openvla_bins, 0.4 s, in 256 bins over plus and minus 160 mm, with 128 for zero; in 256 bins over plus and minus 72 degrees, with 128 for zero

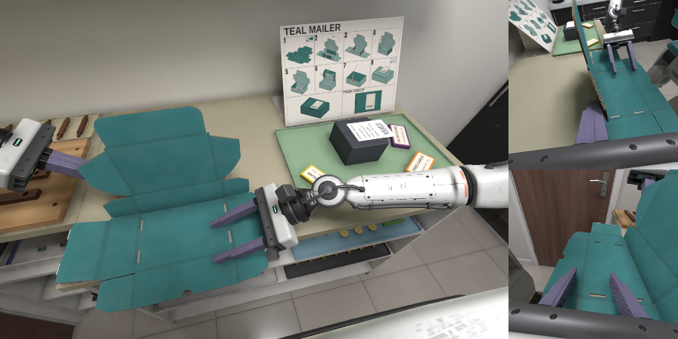R -79 156 496, -87 44 24, -20 -75 63, 70. L -305 15 482, 74 31 59, 18 75 -63, 0. Base. Head -12 50. Camera 1344, 0 -64 -77

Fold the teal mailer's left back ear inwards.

91 106 140 135 144 114 68 95 148 182 126 122 145 0 128 128 128 128 128
